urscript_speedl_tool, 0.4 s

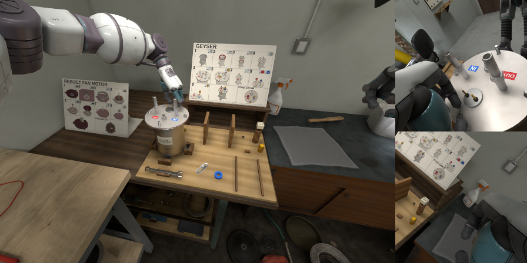R 472 209 328, -1 100 0, -1 0 100, 11, tips 24 36 133, 26 80 136, 9 54 93. L -112 354 619, 1 100 0, -70 0 71, 11, tips 25 -36 134, 26 -80 135, 8 -55 93. Base. Head 11 40. Camera 580, 0 64 77, 100 0 0

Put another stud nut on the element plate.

speedl(in_tool([0.000, 0.000, 0.000, 0.00, 0.00, 0.00]), a=5) # right
rq_move(231) # right
set_thumb([0.000, 0.000, 0.000]) # right
set_index([0.000, 0.000, 0.000]) # right
set_middle([0.000, 0.000, 0.000]) # right
speedl(in_tool([-0.005, 0.009, -0.045, 0.00, 0.00, -0.07]), a=5) # left
rq_move(230) # left
set_thumb([0.000, 0.000, 0.000]) # left
set_index([0.000, 0.000, 0.000]) # left
set_middle([0.000, 0.000, 0.000]) # left
set_base([0.000, 0.000, 0.000])
set_head([0.00, 0.00])
